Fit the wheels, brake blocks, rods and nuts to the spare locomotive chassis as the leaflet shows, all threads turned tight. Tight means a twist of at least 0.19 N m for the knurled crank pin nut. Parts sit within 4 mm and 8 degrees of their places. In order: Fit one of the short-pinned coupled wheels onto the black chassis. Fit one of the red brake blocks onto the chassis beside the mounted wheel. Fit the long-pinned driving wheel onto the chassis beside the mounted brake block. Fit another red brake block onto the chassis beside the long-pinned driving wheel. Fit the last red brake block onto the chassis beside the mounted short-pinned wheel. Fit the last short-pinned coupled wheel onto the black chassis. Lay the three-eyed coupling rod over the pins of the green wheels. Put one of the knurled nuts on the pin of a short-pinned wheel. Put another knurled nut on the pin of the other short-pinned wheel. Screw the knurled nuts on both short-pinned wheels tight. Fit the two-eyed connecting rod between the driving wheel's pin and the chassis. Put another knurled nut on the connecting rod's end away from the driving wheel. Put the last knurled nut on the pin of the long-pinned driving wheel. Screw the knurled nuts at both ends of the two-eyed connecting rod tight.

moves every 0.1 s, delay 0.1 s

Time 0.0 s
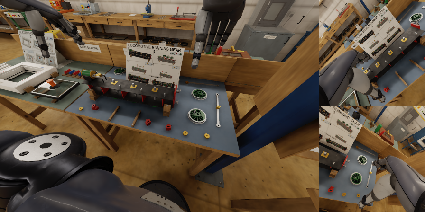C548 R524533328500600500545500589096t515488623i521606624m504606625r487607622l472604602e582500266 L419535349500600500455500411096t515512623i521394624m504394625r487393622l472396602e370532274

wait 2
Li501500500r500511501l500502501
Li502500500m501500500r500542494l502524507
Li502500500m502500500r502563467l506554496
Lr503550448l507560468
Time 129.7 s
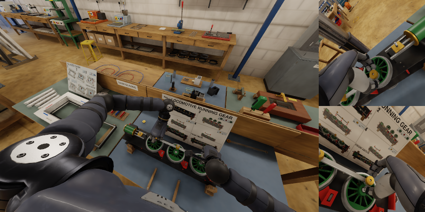C548 R555656299500600500542500591030t515524624i524569625m507569625r490541562l478539555e607613226 L491656328499600500541500591030t515475624i524431625m506431625r490459560l478459555e433590337

R499499499500449500500r500500502l501500502 L499500500500450500500l501501504
R500500500500450500500r500500502 L500500500500450500500r500500503l500500502
R500500500500452500500l500500502e523458505 L500499500500452499500l500500502e460493485
R501499500500455501500r500500501 L500500500500456499500m500499500r500500502l500500501
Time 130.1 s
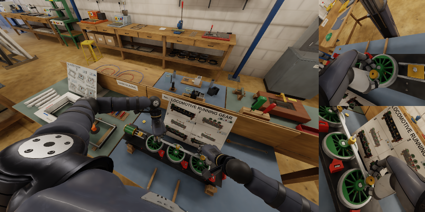C548 R555656299501600500468500595031t515524624i523569625m507569625r490541565l479539558e620596222 L491656329499600500468499595030t514476624i524430625m506431625r490459564l479461559e417591332

R501499500500460501500 L500500500500460499500r500501501
R500499500500463501500r500500501 L500500500500463499500r500501501
R501499500500464500500 L500499499501465499500
R501499501500466500500 L499499499501466500500
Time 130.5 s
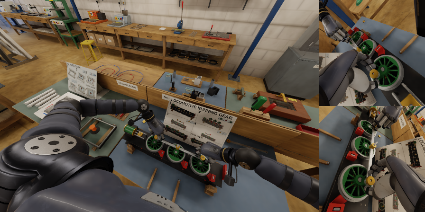C548 R555656298501600501420500560031t515524624i523570625m507569625r490541566l479539559e626581230 L492656329499600500420500560031t514476624i524430625m506430625r490460566l479461560e403587325

R500500501499466500500 L499500500500466500500
R500500500499463501500 L500500500500464500500e482501483
R499499500500461501500 L501500499500461500500e484513477
R499499501500459500500 L500500498500459499500e487524470
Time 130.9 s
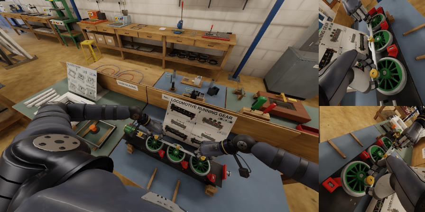C548 R555656298500600500400500510031t515524624i523570625m507569625r490541566l479539559e624578240 L491656329499600500400499510031t514476624i524430625m506430625r490460566l479461560e394585319

R499500500500457500500 L499500499500457500500
R499500500500455500500e481500536 L499501501500455500500e500532472
R500500500500453499500 L501500502501452500500
R501500501500451499500 L500500501501450500500
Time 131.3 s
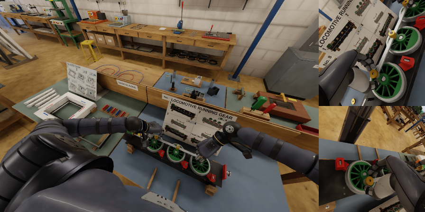C548 R555655299500600501416500446031t515524624i523570625m507569625r490541566l479539559e618579254 L491656328500600499415499447031t514476624i524430625m506430625r490460566l479461560e391596307

R501500500500450499500e474496536 L500500501501449501500
R500500500500450499500 L500500500501449501500
R500500500500450499500e474488531 L501500499500449501500
R501501499500457499500 L501500499500457501500
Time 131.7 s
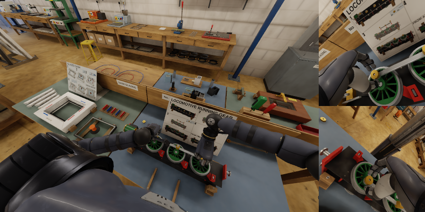C548 R555655299500600500486500401031t515524624i523570625m507569625r490541566l479539559e604576272 L491655329501600500486500401031t515476624i524430625m506430625r490460566l479461560e409623290

R501500500500477499500 L501500499500477501500
hold
hold
Rt500504500i500496500m500496500 Lt500495500i500503500m500504500
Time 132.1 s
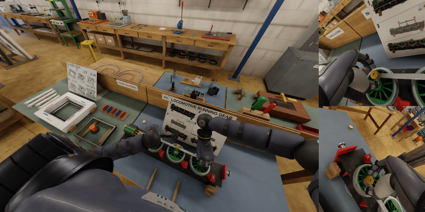C548 R555655299500600500506500400031t515524624i523570625m507569625r490541566l479539559e601575275 L491655329500600501506500400031t515476624i524430625m506430625r490460566l479461560e416628287

hold
Rt500504500i500496500m500496500 Lt500495500i500503500m500504500
Rt500504500i500496500m500496500 Lt500501500i500503501m500504501
Rt500501500i501500500m499500500 Li500503501
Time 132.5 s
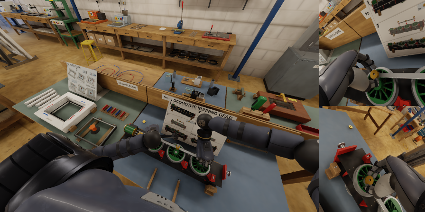C548 R555655299500600500506500400023t515528624i523565625m507565625r490541566l479539559e601575275 L491655329500600500506500400024t514473625i524434625m506434625r490460566l479461560e416628287

Rt501511497i500496498m499496498r500500498l500500499 Lt501497499i500499500m500500499
Rt502521493i499491497m499491496r500500497l500500497 Lt501487498i499504499m500504498r500500499l500500499
Rt503526490i498488496m500489495l501500497 Lt502480495i499507498m500507497r500500497l501500497
Ri498488496r500500497 L500500500t503473491i498512497m500511496
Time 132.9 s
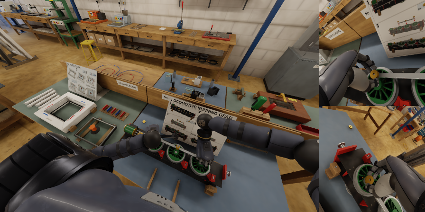C548 R555656299500600501506501400018t515531624i524564625m506562624r490541564l479539557e601575275 L492656328500600500506500400019t514471624i523436625m506437624r490460565l479461559e416628287

Rt503525490i498487496m500490496r500500497l501501498 Lt503476491i499510496m500509496r500500497l501499497
R501500499500508500500t504524491l501501498 L500500501500508500500t503480493i499508497m500507497r500500497l501500497e491494507
R501500499500527500500t504522492i498488497m499491497r499500497l500500498e513502488 L500500501500527500500t503483495i499506498m499505498r500500497l500500498
R501500499500544501500t504521493i498489497m499492497l500500498 L501500501500544500500t502485495r500500497l500500498
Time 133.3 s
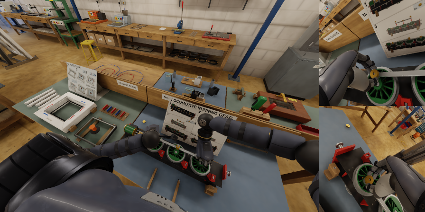C548 R555655299500600501496501400017t514531623i524563625m506561624r491541561l480540555e602576275 L491655328500600500496500400017t514470624i524437625m506438624r490460561l479461555e414626288

R500500499500550501500t504519494i498491497m500494498r500501497l500500498e526505471 L501500501500550500500t502485496i499505499m500504499r500499497l500500498
R500500499500551501500t503516495i498492497m500496498r500501497l500501498 L500500500500551500500t501486496m500503499l500499498
R500501499500551501500t503514496i499494498m500497499e526503465 L500500500500551500500r499499498l500499498
R500501499500550501500t502513496m500498499r500501498l500501499 L500500499499550500500t501487497
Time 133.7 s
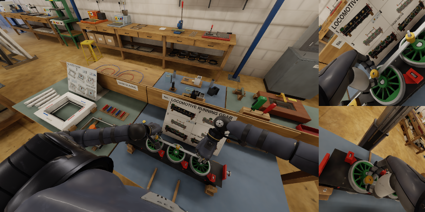C548 R555655299501600501423501437018t515530624i524563625m506561624r490541557l479540552e615578259 L492656329498600501423499437018t515470624i523436625m506438624r490459558l479460552e393603303

R500500499500546501500t502514496m500497499l500501499 L500500499499546499500t501488497r500499499l500499499
R499500499500543501500t503515496m500496499r500501499e519497466 L499500500499543499500t501489497i499505498l500499499
R499500499501541501500t503516495i499493498m500495498r499501499l500501500 L498500500499541499500t501490497r500499499e505477523
R499500499501540500500 L499500500499539499500m500503499r499499499
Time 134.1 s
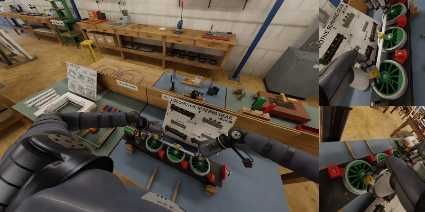C548 R555655299500600500400500490018t514530624i524563625m506562624r490542556l478541551e621577248 L491656329499600500400499491018t515469624i523435625m506438625r490458557l478459551e391591311

R499501499500539500500 L499500500500538500500t500489497i500507498m500505498r499499499
R499500499500536501500i498493498 L499500499500536500500t500486496i499509498m500506498
R499500499500534501500t504516495e505505479 L499500499499534500500t500485495m500507497r500499500
R498500499500534500500e501524471 L499500499499535500500
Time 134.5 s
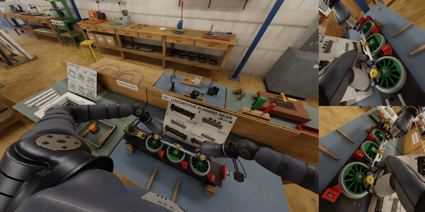C548 R555656298500600500414500551018t514530624i524563625m506562624r489543556l478542551e626576235 L491656329500600500414499550017t514469624i523435625m506437625r490457556l478458551e399591320

R498500499501536500500e495538465 L499500499500537500500t501486496
R499501499501538500500 L499500499500538500500t502487496i499508498m500506498
R499501499500542500500 L498500499500541500500
R499500500500546500500 L498500500500545501500t502488496i499507498
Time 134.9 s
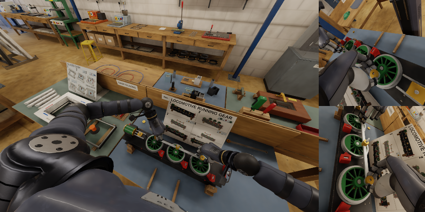C548 R555656298500600500456500590018t514531624i523563625m506563624r489543556l478542551e623591223 L491656329500600500456500590018t514469624i523436625m505437625r490457556l478458551e411594327

R499500500501549499500t505516495m500493498 L498500500500548501500m501505498e539500520
R500500500501551499500 L499500499500550501500t502488497i500506498
R500500501500551500500 L498500500500550501500
R499500501500551499500 L498500500500550500500t502486496i499506498m500506498e535487516
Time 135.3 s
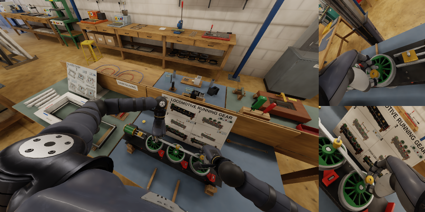C548 R555655299499600501529500596018t515530624i524563625m506562624r489543556l478542551e611609223 L491655329500600500530500595018t514470624i524436625m506438624r490457556l478458551e428594334

R499500500500538499500 L498500501500536500500e524481515
R499500500500517499500 L498500501500516501500
Rt503515496m500495498
hold
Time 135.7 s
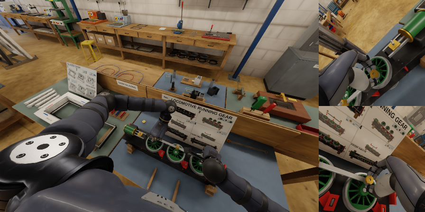C548 R555655299500600501559499580018t515530624i524563625m506562625r489543556l478542551e603617227 L491656329499600500560500580018t514470624i523436625m506438625r490457556l478458551e435590338

Rt502511497i499494498m500496498 Lm500505498
Rt501505498i500497499m500498499 Lt501494498i500503499m500502499
Rt500500499i500501500m500500501 Lt500501500i500499500m500499500
Rt500499500i500502500m500501500 Lt500502500i500498500m500498500
Rt500498500i500503500m500503500 Lt500502500i500497500m500497500
Rt500497500i500504500m500504499 Lt500503500i500496500m500497500
